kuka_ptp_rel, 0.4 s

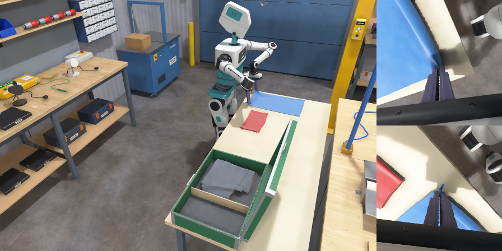R joints 78 30 -113 139 -130 85 -103, 268 -107 40, 20 0 -98, -60 79 -13, 4. L joints 80 38 -117 143 -133 82 4, 269 141 38, 21 0 -98, -93 31 -20, 4. Torso joints 397. Base. Camera 842 -2290 1319, -40 72 -57, 89 46 -4

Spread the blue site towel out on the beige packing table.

R: PTP_REL {A1 -0.71, A2 -0.42, A3 -0.60, A4 0.13, A5 -1.03, A6 0.25, A7 0.78}
R: GRIP(0.0)
L: PTP_REL {A1 -0.78, A2 -0.15, A3 -0.63, A4 0.20, A5 -1.26, A6 0.21, A7 0.65}
L: GRIP(0.0)
